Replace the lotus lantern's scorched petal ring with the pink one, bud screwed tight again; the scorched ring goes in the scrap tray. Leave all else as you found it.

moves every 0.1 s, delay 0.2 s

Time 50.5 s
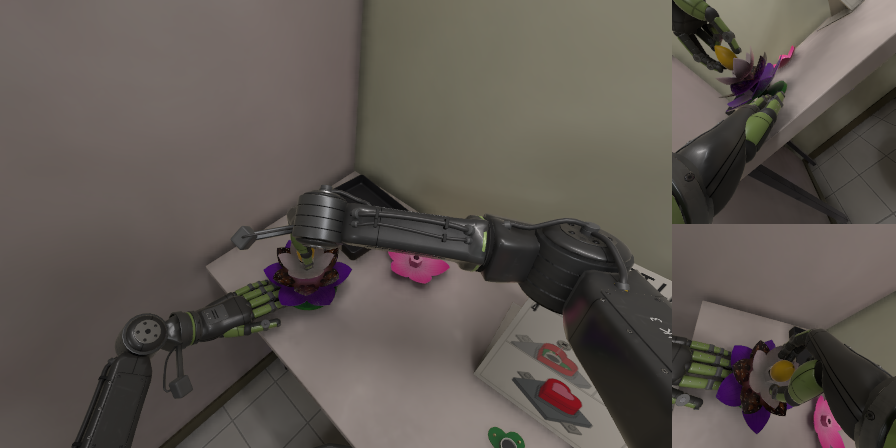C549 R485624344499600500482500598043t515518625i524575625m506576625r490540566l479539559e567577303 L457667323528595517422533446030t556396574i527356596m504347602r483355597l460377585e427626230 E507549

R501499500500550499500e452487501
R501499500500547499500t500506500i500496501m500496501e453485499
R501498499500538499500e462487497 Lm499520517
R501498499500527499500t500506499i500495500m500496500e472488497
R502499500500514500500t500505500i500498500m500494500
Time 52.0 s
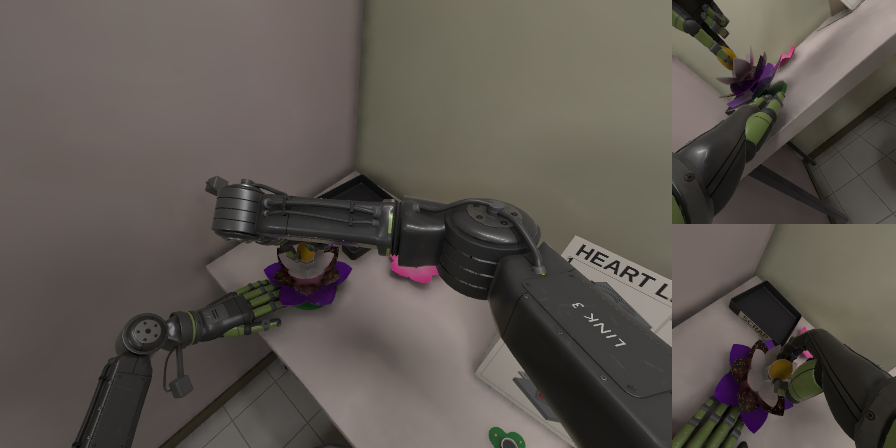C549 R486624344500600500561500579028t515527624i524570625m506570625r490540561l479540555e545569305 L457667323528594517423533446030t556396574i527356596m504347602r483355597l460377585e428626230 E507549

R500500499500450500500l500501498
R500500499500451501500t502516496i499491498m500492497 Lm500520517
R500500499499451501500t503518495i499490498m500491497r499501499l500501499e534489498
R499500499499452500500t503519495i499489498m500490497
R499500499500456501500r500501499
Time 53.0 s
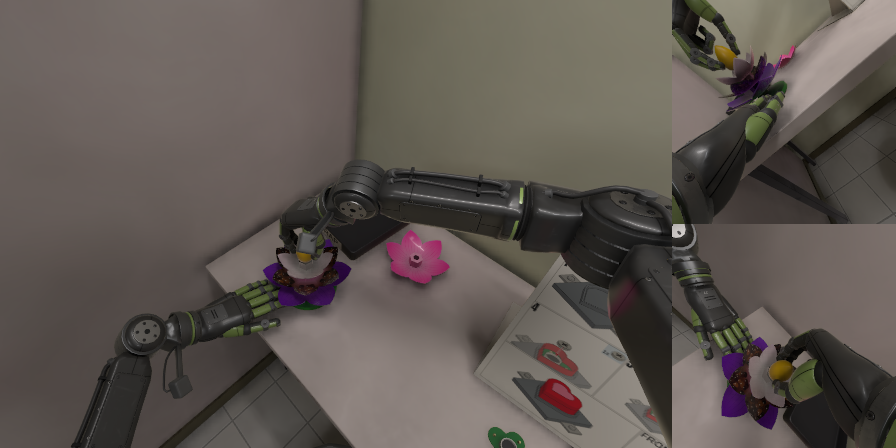C549 R486624344501600500413501549028t514526624i524568626m506569625r490542556l478541551e577565305 L457667323528594518423533446030t556396574i527356596m505347602r483355597l460377585e427626230 E507549

R499500498499460500500t502513497m500495499
R499500498499457500500t502517495i499493498m500494498 Lm499519516
R499500498499454500500t502516496m500495498e454498504
R499499498499454500500t501511498i500496499m500497499
R499499498500462500500t500503500i500499500m500499500
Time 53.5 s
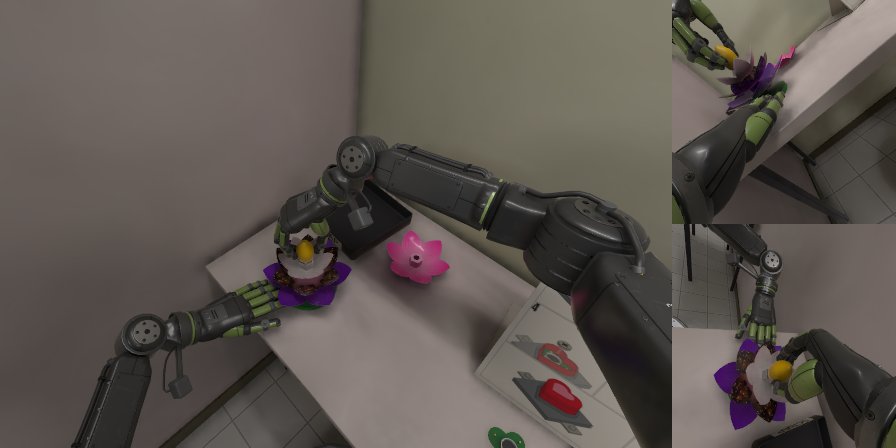C549 R486624345500600500402500480028t515525624i524568626m506568625r490543556l478541551e566570305 L457667323528594518423533446030t556396574i527356596m505347602r483355597l460377585e427626230 E507549

R500499497500473500500t500498500i500502500m500502500
R500499497499486499500t500497500i499504500m500504500
R501499498499499499500t499495499i499508500m500508500r500500501l500500501 Lm498519517
R501499499500512499500t499495499r500500503l500500503
R502500499500524499500i500504500r500499503l500499503e540504503
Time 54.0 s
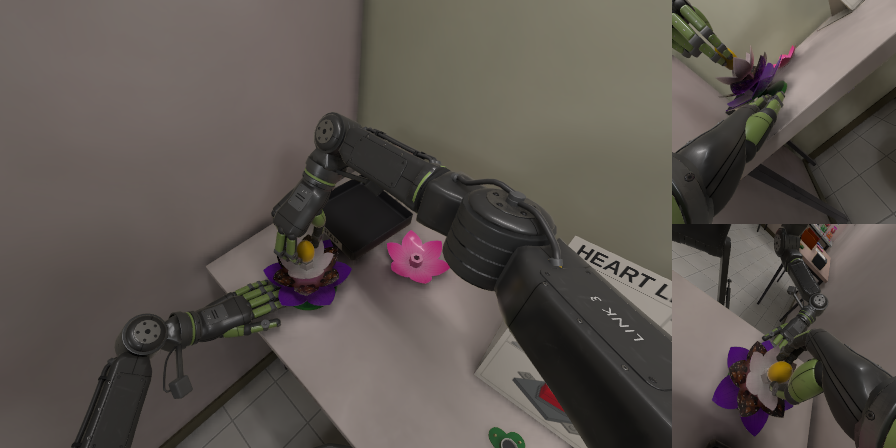C549 R486624344499600500429500429034t516521625i524570625m506570625r490543556l478541551e544567305 L457667323528594518423533446030t556396574i527356596m505347602r483355597l460377585e428626230 E507549

R502500499500535500500t500499500r500498506l501498505
R502500500500543500500r500499504l500499503
R502500500500544500500r500500504l500500503e545496497
R501499499500543500500t500501500r500500502l500500502
R500499499501540501500r500500502
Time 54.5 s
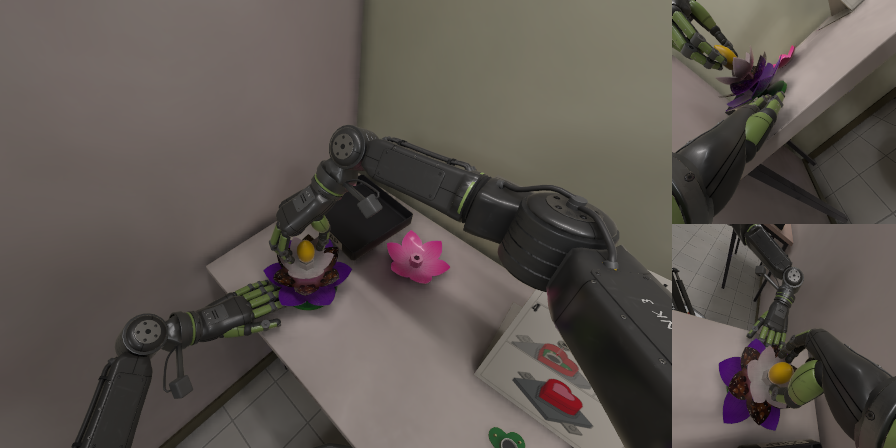C549 R486625344501600500404501472044t515517624i523576625m506576625r490541562l478540556e564569306 L457667323528595517422533446030t556396574i527356596m504346602r483355597l460377585e427626230 E507549

R500499499501536501500r500500502
R500499500500535501500r500500502l501500501e509500498 Lm499520518
R500499500499537500500r500499501e503522495
R500500500500540500500r500499501e497533493
R501500501501543500500l500499501
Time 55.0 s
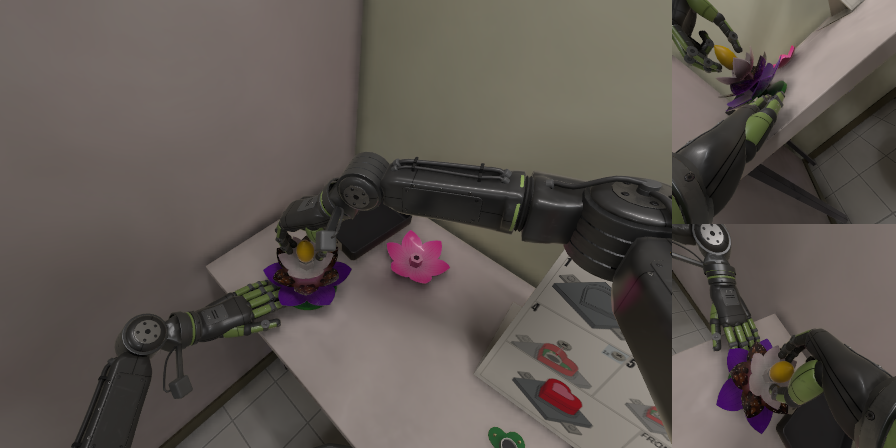C549 R486624344500600500409500542044t515517624i523576625m506576625r490541565l478540558e577564305 L457667323528595517423533446030t556396574i527356596m504346602r483355597l460377585e427626230 E507549

R501500501501547500500
R500499501501549500500
R500499501500551499500
R501499501500551499500e456507502
R501500500500550499500e454497503
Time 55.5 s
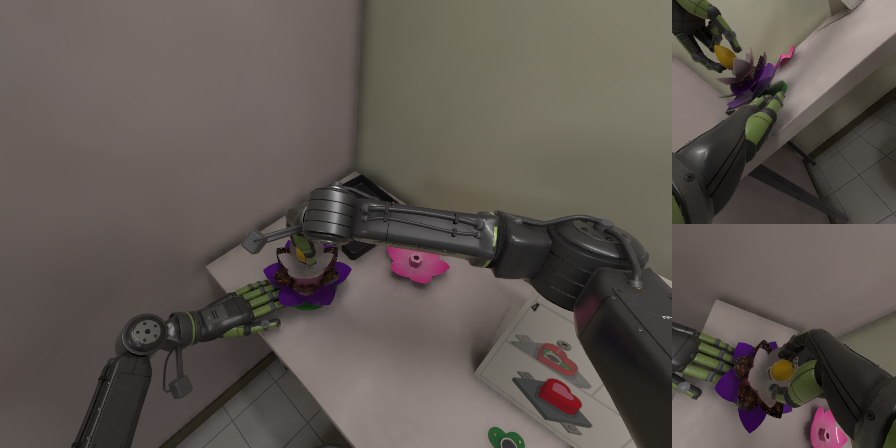C549 R485625344499600500469500595044t515517624i523576625m506576625r490540566l479539560e570576303 L457667323528594518423533446030t556396574i527356596m504346602r483355597l460377585e427626230 E507549

R501500500500550499500e453487503
R501499500500550499500e452486500
R501499499500545499500t500505500i500495500m500495500e457487497 Lm500520517
R501499499500535499500e466488496
R502498500500523499500i500495500e478489497
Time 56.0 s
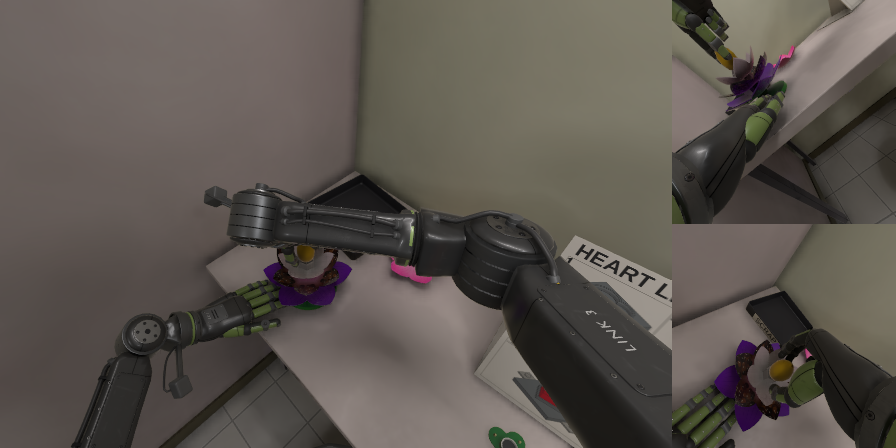C549 R486624344499600500565501576044t515517624i523576625m506576625r490540566l479539560e542572304 L457667323528594517423533446030t556396574i527356596m504346602r483355597l460377585e428626230 E507549

R502499500500510500500t500503500i500495500m500495500 Lm499520517
Rt500503500i501500500m500495500
R501499499500500500500t500503500i500501500
R500499499t500503500m500501500
Rt500503499i499496499m500497499
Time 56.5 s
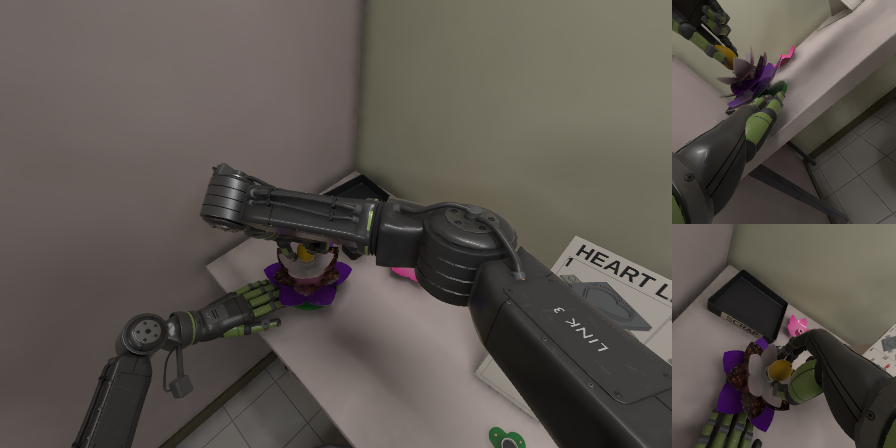C549 R486624344500600500584500555032t515523624i524571626m506569625r490540566l479539560e536570303 L457667323528594518423533446030t556396574i527356596m505347602r483355597l460377585e428626230 E507549

R500500500500495500500t500511497i499491498m500493497r500500497l500501498
R500500500500485500500t501517495i499488497m499489496l501500497
R500499501500473501500t501520494i499487497m499488496l501501497
R500499501500461501500t502523493i499486497m500487496r500500497l501501497e536492509
R501499500499454500500t502522493e541495507
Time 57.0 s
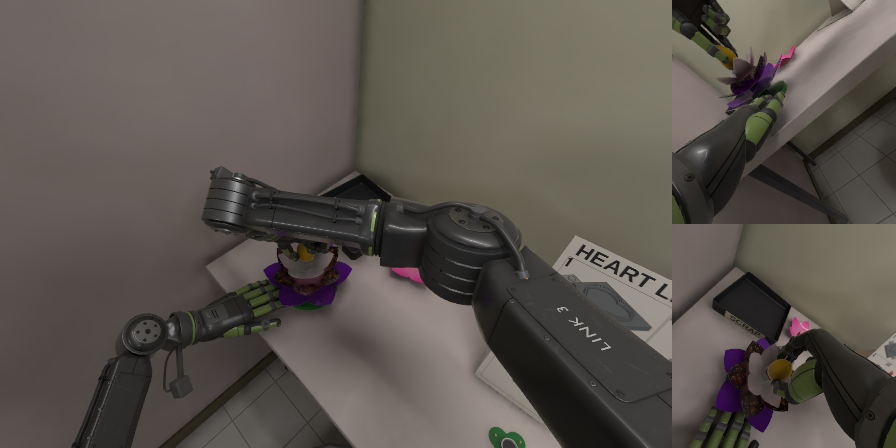C549 R486624344500600500578500562028t516526623i524570625m506569625r490540564l479539558e539570304 L457667323528594518423533446030t556396574i527356596m504347602r483355597l460377585e428626230 E507549

R500500499499452500500m500488496r500500497l500500498e544508501
R500500499499451500500t502519494i498489497m499489496r500500497l500500498e546512497
R500500499500451500500t502518495m499490496l500500498
R500500499499450501500t502519495r500501497l500501498
R500500499499450501500t503520494m500489496l500501498e535489497
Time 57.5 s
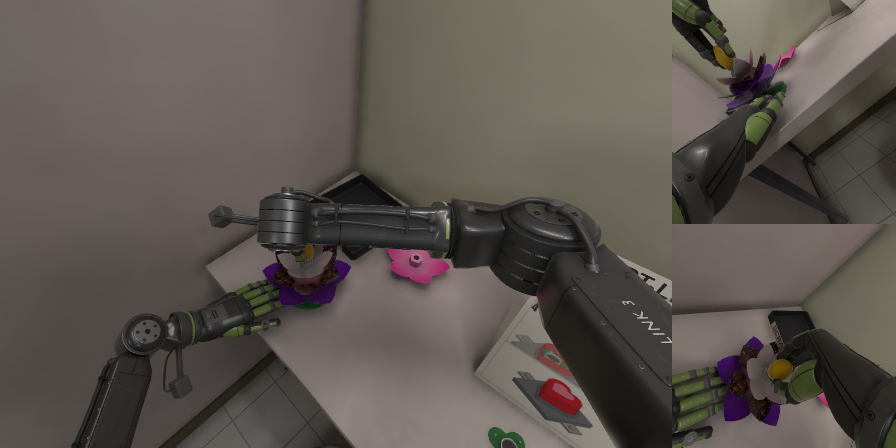C549 R486624344501600500506500600027t515527623i524569625m506568625r491540560l479540554e560571306 L457667323528594518423533446030t556396574i527356596m504347602r483355597l460377585e427626230 E507549

R499500499499453501500 Lm499519516
R499500498499458500500t503519494m501490496r499501499l500501499
R499501498499461500500
R499501499499463501500
R500501499499464501500t503519495i499490498m500491497r500501499
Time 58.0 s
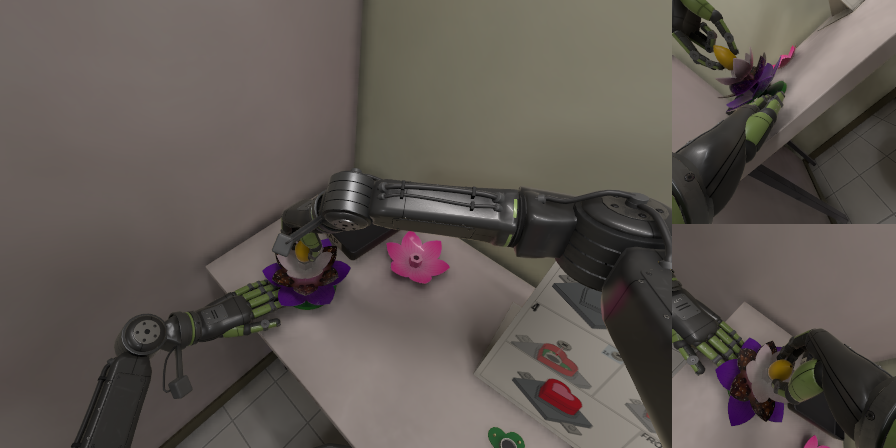C549 R486624344501600500427501568027t515526624i524569625m505568625r490541557l479541552e576566304 L457667323528594518423533446030t556396574i527356596m504347602r483355597l460377585e427626230 E507549

R500501498499465501500
R499500497499462500500
R499500497499460500500 Lm499519517
R499500497499456500500t503518495i499491498m500492497r500501500
R499500497499452500500t503517496i499492498e449496505
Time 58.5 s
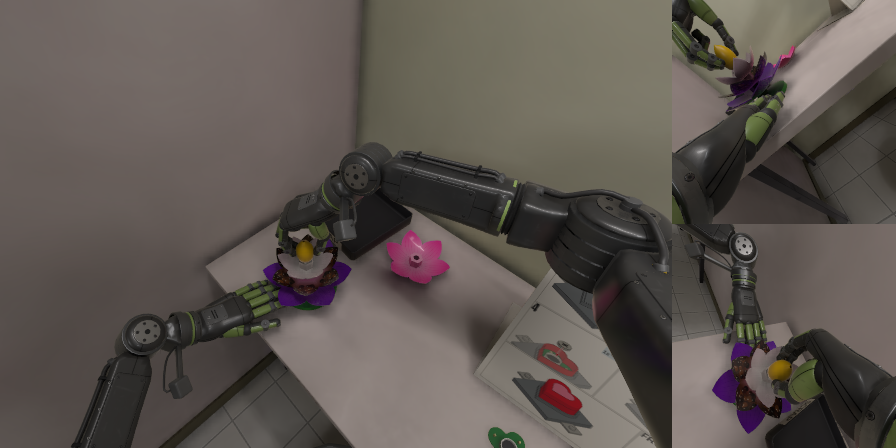C549 R486624345500600501400500499027t515526624i524568625m506567625r490542556l478542551e569570305 L457667323528594518423533446030t556396574i527356596m504347602r483355597l460377585e427626230 E507549

R499499497499456500500t501509498i499496499m500496499
R499499497499466500500t499500500i500501500m500501500r500499500
R499499497499478500500t499498500i500502500m500503500
R500499497t499497500i500505500m500505500 Lm499520518
R501499497499503499500t499496499i500506500m500507500r500499502l500499501
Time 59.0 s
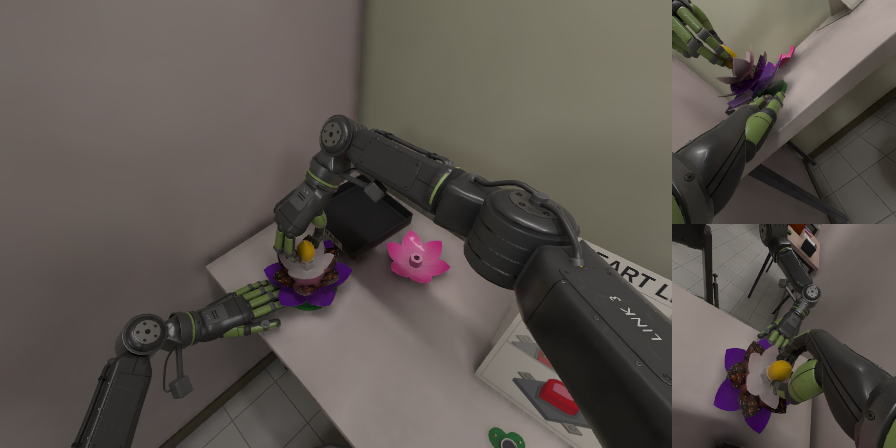C549 R486624345500600501423500436029t515524624i524568625m506567625r490543556l478542551e549567306 L457667323528595517423533446030t556396574i527356596m505346601r483355597l460377585e428626230 E507549

R502500499499515499500t500496499i500505500m500506500r500500504l500500503
R502500500500527499500t500497500r500499503l500499504e541504502
R502500499500539500500t501499500r500499506
R502499499500544500500t500500501l501497504
R501499499500544501500r500499504l501498503e543493497 Lm499521518
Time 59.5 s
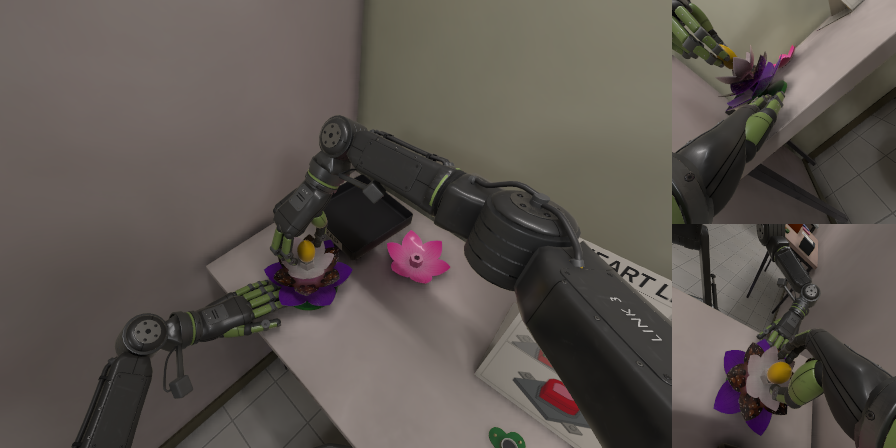C549 R486624344501600501416501446043t515517624i524575625m506575625r490541560l478541554e555568306 L457667323528595517423533446030t556396574i527356596m505346601r483355597l460377585e428626230 E507549

R500499500500542501500t500501500l501499503
R500499500500539501500t500501500r500500502
R500499500500536501500e513490499
R500499499500535500500l500500501e507507497
R500500499500537500500e502526494
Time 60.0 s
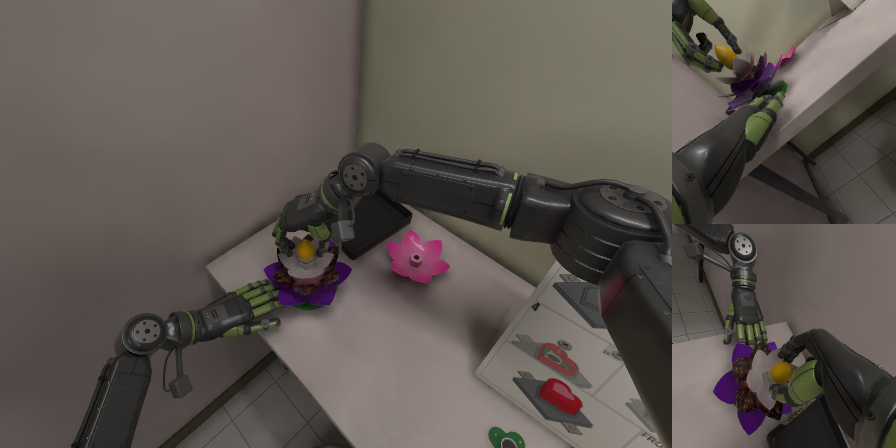C549 R486624344500600500402500522043t515518624i524575625m506575625r490540565l479539559e575563305 L457666323528594517423533446030t556396574i527356596m504347602r483355597l460377585e427626230 E507549

R501500500500541500500e495530494
R502499501501545500500
R501499501501548500500
R500499501501549500500
R500500501500549499500
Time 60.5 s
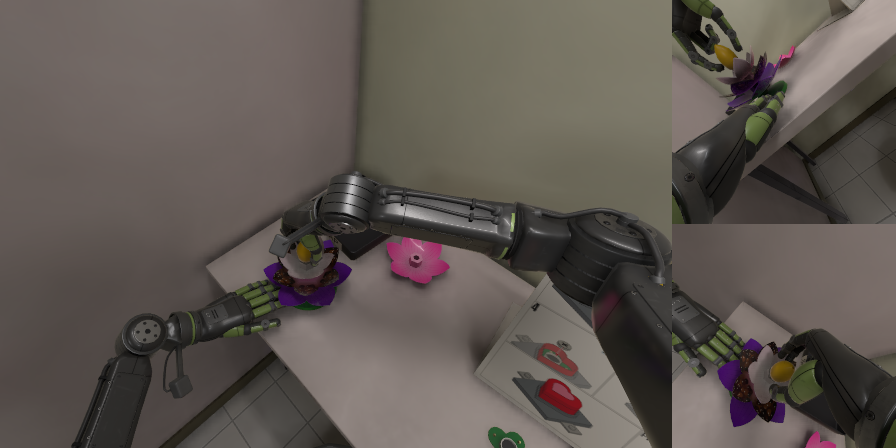C549 R486624344500600500442500581043t515518624i524575625m506575625r490540566l479539559e575573303 L457667323528595517423533446030t556396574i527356596m504347602r483355597l460377585e427626230 E507549

R500500501500550499500e455504502
R500500499500550499500e453494503
R501499500500550499500e452486503
R501499500500550499500t500502500i500498500m500499501e451483500
R502498499500543499500t500505500i500495500m500496501e458487497 Lm499520517
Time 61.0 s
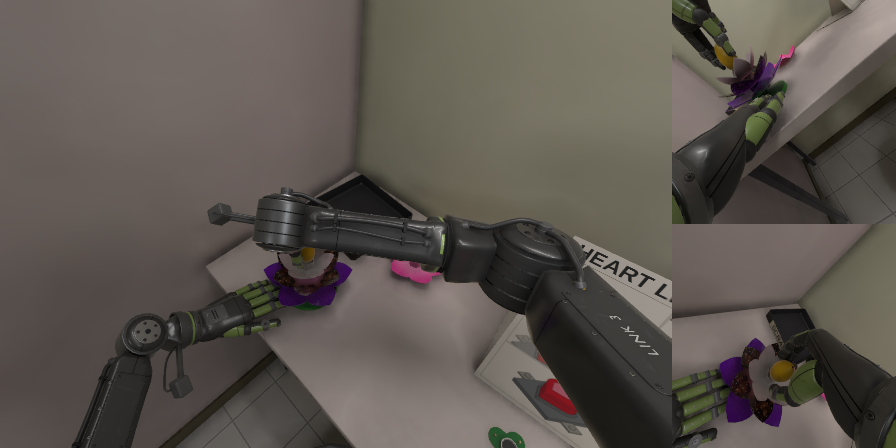C549 R485624344499600500529500596043t515518624i524575625m506575625r490540566l479539559e555576304 L457667323528594517423533446030t556396574i527356596m504347602r483355597l460377585e427626230 E507549

R501498499500532499500e469489496
R501499500500519500500t500505500i500495500m500494500
Rt500504500i500501500m500494500
Rt500504500m500499499
Rt500505499i499496499m500496498
